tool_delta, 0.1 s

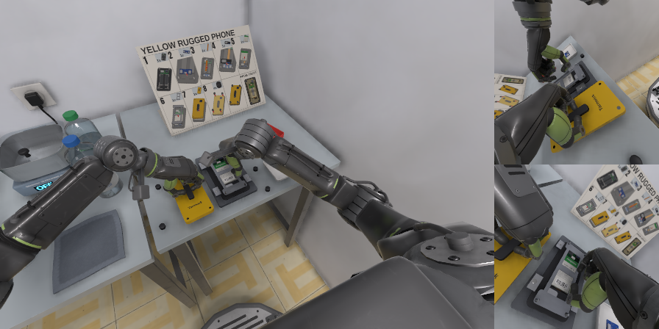R -46 492 410, 1 100 0, -48 1 88, 14, tips 18 27 107, 17 67 108, 6 44 74, -10 40 66, -21 39 60. L -163 507 339, 1 100 -1, -87 1 -49, 4, tips 18 -33 106, 18 -60 108, 7 -45 62, -10 -42 56, -22 -41 51. Base. Head -23 49. Camera 536, 0 76 66, 100 0 0

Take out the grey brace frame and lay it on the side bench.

R512515504499500500499i501500500m500500500r500500500l499500500 L500503518499500500496t501491496i502511494m500500500r499500500l501501501 B500500500
